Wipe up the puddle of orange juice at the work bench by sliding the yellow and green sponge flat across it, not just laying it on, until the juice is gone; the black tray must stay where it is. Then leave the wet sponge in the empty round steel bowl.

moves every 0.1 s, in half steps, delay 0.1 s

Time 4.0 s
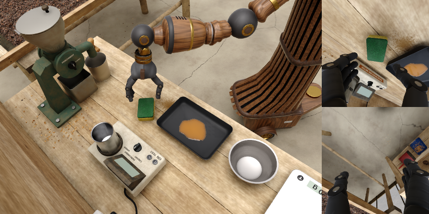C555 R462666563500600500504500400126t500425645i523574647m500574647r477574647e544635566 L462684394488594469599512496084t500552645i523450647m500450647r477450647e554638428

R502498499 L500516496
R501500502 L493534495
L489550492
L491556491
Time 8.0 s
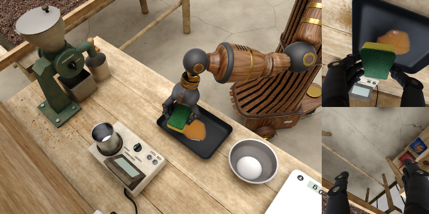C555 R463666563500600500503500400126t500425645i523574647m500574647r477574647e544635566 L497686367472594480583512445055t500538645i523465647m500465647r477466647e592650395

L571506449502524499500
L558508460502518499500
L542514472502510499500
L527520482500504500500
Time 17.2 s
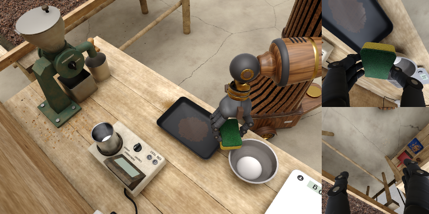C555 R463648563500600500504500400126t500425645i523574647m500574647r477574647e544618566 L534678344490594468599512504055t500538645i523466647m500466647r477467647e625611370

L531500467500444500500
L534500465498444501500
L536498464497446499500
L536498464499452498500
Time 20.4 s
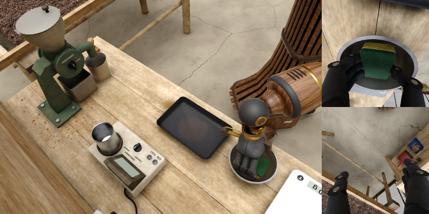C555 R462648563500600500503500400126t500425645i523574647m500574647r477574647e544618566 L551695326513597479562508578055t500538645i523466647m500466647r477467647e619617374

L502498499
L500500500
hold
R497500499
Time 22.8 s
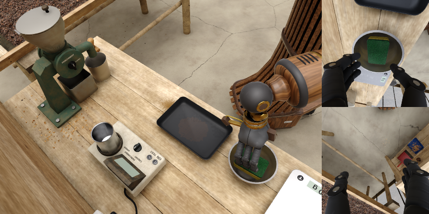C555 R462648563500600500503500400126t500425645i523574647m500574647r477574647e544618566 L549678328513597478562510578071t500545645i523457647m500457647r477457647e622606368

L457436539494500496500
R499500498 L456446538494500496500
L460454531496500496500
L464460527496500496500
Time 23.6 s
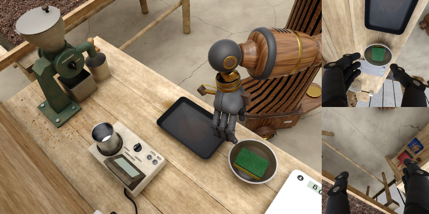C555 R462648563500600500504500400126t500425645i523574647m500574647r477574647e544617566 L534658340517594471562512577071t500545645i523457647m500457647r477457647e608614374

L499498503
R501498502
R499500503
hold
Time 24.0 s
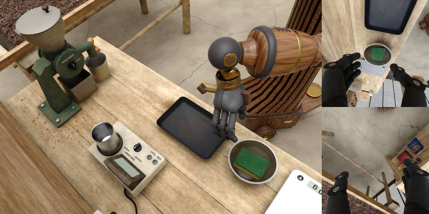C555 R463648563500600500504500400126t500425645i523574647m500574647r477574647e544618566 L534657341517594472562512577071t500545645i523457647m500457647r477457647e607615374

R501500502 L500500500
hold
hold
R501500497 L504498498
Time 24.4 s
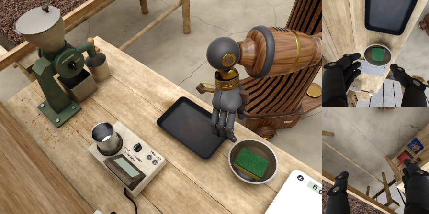C555 R463648563500600500503500400126t500425645i523574647m500574647r477574647e544618566 L534657341517594471562512577071t500545645i523457647m500457647r477457647e607615375

hold
hold
hold
hold
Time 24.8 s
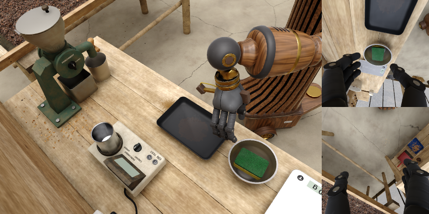C555 R462648563500600500504500400126t500425645i523574647m500574647r477574647e544618566 L534657341517594471562512577071t500545645i523457647m500457647r477457647e607615374

hold
hold
R500498500 L500500500
hold
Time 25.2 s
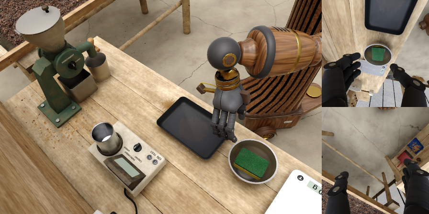C555 R462648563500600500504500400126t500425645i523574647m500574647r477574647e544618566 L534657341517594471562512577071t500545645i523457647m500457647r477457647e607615374

hold
L503498501
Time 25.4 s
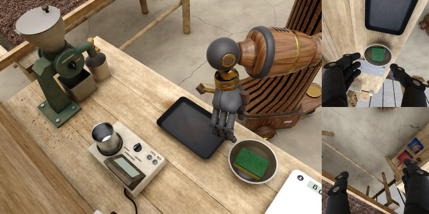C555 R462649563500600500504500400126t500425645i523574647m500574647r477574647e544618566 L533658341517594472562512577071t500545645i523457647m500457647r477457647e607615374

hold
R502498499
hold
R496500497
hold
hold
hold
R504500503
hold
R501500502
done
